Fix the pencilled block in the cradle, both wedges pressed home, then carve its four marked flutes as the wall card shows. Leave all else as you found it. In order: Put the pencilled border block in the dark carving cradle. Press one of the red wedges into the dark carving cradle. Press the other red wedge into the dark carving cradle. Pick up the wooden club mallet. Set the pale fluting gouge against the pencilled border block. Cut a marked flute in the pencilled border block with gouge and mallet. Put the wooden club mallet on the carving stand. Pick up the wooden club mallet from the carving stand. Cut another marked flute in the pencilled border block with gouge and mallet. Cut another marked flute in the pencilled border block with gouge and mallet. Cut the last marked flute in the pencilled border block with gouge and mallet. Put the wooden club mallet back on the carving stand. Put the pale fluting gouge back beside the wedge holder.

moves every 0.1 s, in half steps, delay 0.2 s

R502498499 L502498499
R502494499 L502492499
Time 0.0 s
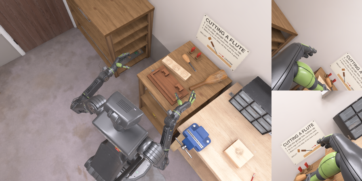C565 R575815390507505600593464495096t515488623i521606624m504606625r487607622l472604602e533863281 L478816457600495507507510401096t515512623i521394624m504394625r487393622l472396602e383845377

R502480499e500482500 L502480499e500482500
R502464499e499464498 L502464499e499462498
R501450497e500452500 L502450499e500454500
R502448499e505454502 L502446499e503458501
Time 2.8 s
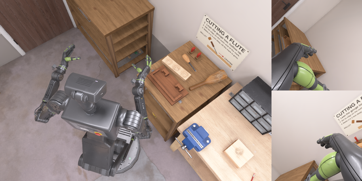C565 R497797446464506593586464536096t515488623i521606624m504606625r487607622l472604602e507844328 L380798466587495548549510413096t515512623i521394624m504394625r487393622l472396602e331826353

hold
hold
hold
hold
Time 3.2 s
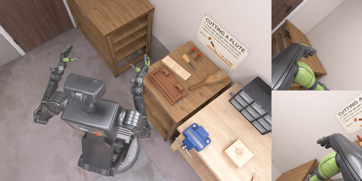C565 R496797446463505593586465537096t515488623i521606624m504606625r487607622l472604602e505844330 L379797465587495549550510414096t515512623i521394624m504394625r487393622l472396602e329827351

hold
hold
hold
hold
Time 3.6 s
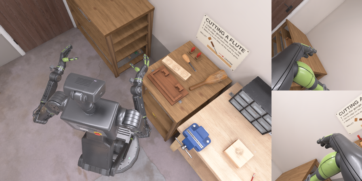C565 R495797447463506593586464537096t515488623i521606624m504606625r487607622l472604602e505844331 L378798465587495549550510414096t515512623i521394624m504394625r487393622l472396602e328826351

R500498500
R492500507499496498500
R484500513496492497500
R476500522494488497500
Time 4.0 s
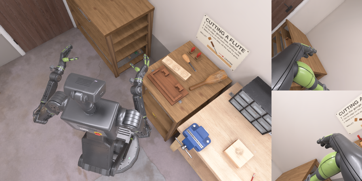C565 R495797447463506593586464537096t515488623i521606624m504606625r487607622l472604602e505844331 L378798465587495549550510414096t515512623i521394624m504394625r487393622l472396602e328826351

R470502528493484495500
R463508533489482492500
R460512535486480487500
R459518538482478483500e564464556
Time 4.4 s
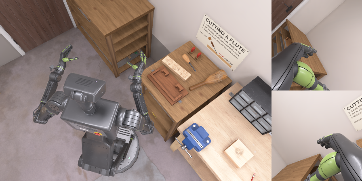C565 R488798452454511588580463547096t515488623i521606624m504606625r487607622l472604602e510843336 L378798465587495549550510414096t515512623i521394624m504394625r487393622l472396602e328826351

R466526539478478480500e572454559
R478532539476480477500e572444559
R494538535472484474500e572436554
R514542534469488471500e573426551
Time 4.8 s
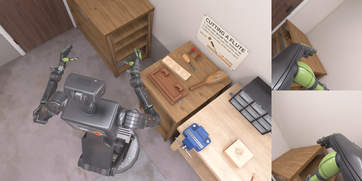C565 R479803460443530577566462564096t515488623i521606624m504606625r487607622l472604602e522836348 L378798465587495549550510414096t515512623i521394624m504394625r487393622l472396602e328826351

R535546531467490468500e572418545
R560544527464496467500e570410537
R585540518462502468500e567406527
R608532510463508470500e563404516
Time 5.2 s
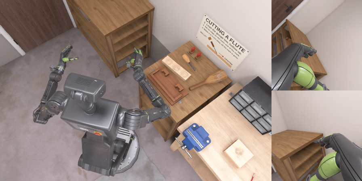C565 R482815468447558561552465578096t515488623i521606624m504606625r487607622l472604602e537821358 L378798465587495549550510414096t515512623i521394624m504394625r487393622l472396602e328826351

R624522502462512473500e557404505
R632510492465516478500e547410499
R637500485467520481500e542416489
R639492475470522487500e536422483
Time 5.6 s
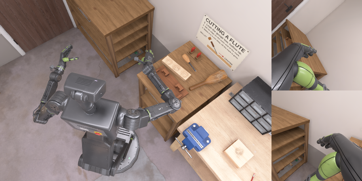C565 R506823469465583544550477583096t515488623i521606624m504606625r487607622l472604602e551801362 L379798465587495549550510414096t515512623i521394624m504394625r487393622l472396602e328826351

R630482467475522491500e531430477
R616480462477520494500e526438472
R603476460480520497500e520450473
R588480462484518500500e514460476
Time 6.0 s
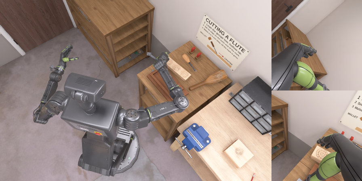C565 R536822463479593529562489578096t515488623i521606624m504606625r487607622l472604602e559784358 L379798465587495549550510414096t515512623i521394624m504394625r487393622l472396602e328826351

R570482465488514502500e511468478
R553484472490512503500e508476482
R536488478494508501500e506482486
R517492486496504500500
